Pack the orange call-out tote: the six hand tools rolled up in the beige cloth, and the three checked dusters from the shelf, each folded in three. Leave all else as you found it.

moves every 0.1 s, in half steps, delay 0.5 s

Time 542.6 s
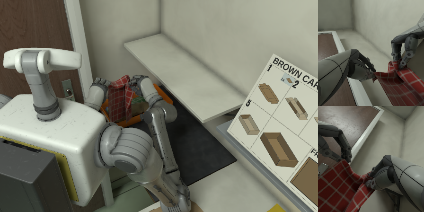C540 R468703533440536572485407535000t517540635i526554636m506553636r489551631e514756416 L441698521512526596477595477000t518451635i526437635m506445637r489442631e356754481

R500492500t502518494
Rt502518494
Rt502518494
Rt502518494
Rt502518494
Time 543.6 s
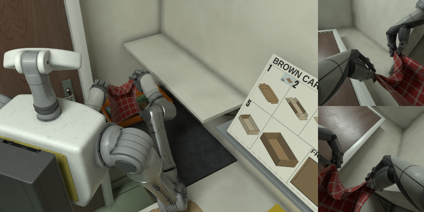C540 R470698535447530579484405525000t517540635i526554636m506553636r489551631e511756419 L439702524507526596479595476000t518452635i526437635m506445637r489442631e355754480

Rt502518494
Rt502518494
Rt502518494
Rt502518494
Rt502518494
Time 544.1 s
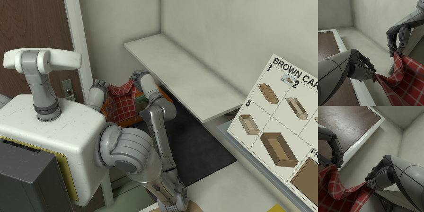C540 R470698535447530579484405525000t517540635i526554636m506553636r489551631e511756419 L439702524507526596479595476000t518452635i526437635m506445637r489442631e355754480

Rt502518494
Rt502518494
Rt502518494
Rt502518494
Rt502518494
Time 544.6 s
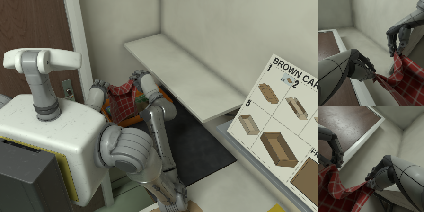C540 R470698535447530579484405525000t517540635i526554636m506553636r489551631e511756419 L439702524507526596479595476000t518452635i526437635m506445637r489442631e355754480

Rt502518494
Rt502518494
Rt502518494
Rt502518494
Rt502518494
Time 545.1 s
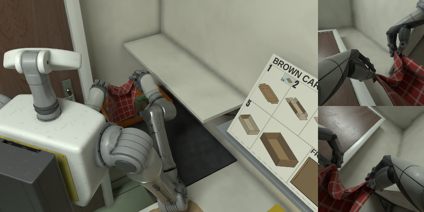C540 R470698535447530579484405525000t517540635i526554636m506553636r489551631e511756419 L439702524507526596479595476000t518452635i526437635m506445637r489442631e355754480

Rt502518494
Rt502518494
Rt502518494
Rt502518494
Rt502518494
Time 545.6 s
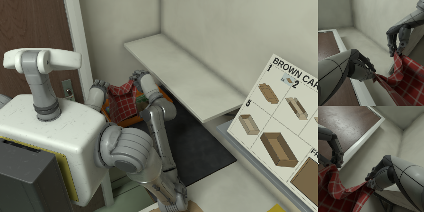C540 R470698535447530579484405525000t517540635i526554636m506553636r489551631e511756419 L439702524507526596479595476000t518452635i526437635m506445637r489442631e355754480

Rt502518494
Rt502518494
Rt502518494
Rt502518494
Rt502518494
